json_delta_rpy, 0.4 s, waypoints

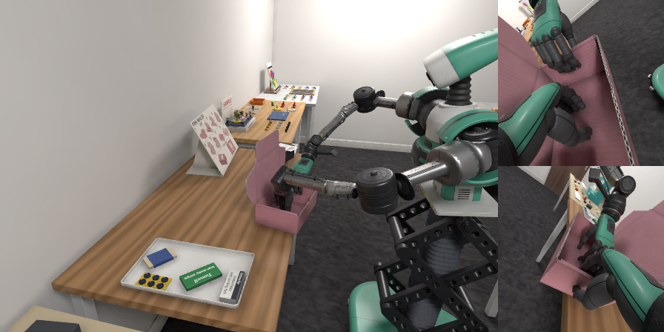R 501 -67 828, 6 19 -98, 31 93 20, 17, tips 16 35 121, 21 65 124, 4 68 124, -12 70 121, -27 68 109. L 540 57 797, -5 0 -100, -7 100 1, 36, tips 14 -21 124, 20 -71 125, 4 -74 124, -12 -75 122, -28 -78 109. Base. Camera 447 1092 1437, 21 -89 -40, -97 -24 1

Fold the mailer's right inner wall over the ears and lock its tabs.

{"right": {"position": {"x": 5.3, "y": 0.1, "z": -19.3}, "rotation": {"roll": -3.0, "pitch": 1.3, "yaw": 5.0}, "grip": 0.06, "thumb": {"thumb_x": -2.4, "thumb_y": 0.4, "thumb_z": 0.9}, "index": {"index_x": 0.3, "index_y": -3.7, "index_z": 0.4}, "middle": {"middle_x": 0.0, "middle_y": -1.6, "middle_z": 0.4}, "ring": {"ring_x": 0.0, "ring_y": -0.9, "ring_z": -0.1}, "little": {"little_x": 0.1, "little_y": -1.8, "little_z": 0.0}}, "left": {"position": {"x": -3.7, "y": 4.0, "z": -20.3}, "rotation": {"roll": 0.4, "pitch": 1.2, "yaw": -0.2}, "grip": 0.42, "thumb": {"thumb_x": 1.1, "thumb_y": 0.7, "thumb_z": 0.5}, "index": {"index_x": 0.2, "index_y": -3.0, "index_z": 0.6}, "middle": {"middle_x": 0.2, "middle_y": -0.5, "middle_z": 1.1}, "ring": {"ring_x": 0.0, "ring_y": 0.4, "ring_z": -0.1}, "little": {"little_x": 0.1, "little_y": 0.2, "little_z": 0.0}}, "base": {"forward": 0.1, "left": 0.0, "turn_left": 0.0}}
